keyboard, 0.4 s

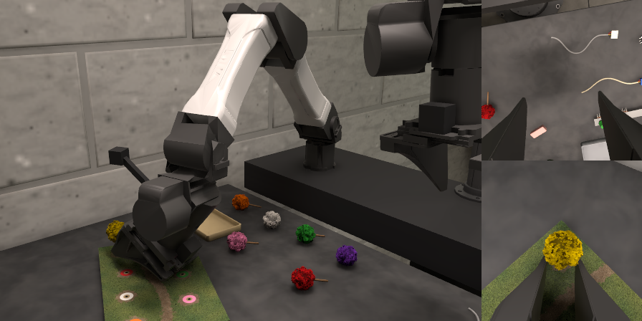R -188 359 662, -55 78 28, 49 4 87, 29. L 270 203 503, 6 100 -4, 58 -7 -81, 75. Camera 390, 0 31 95, 100 1 0

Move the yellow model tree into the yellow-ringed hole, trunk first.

R> d1 f2 s1 k1 l1 x2
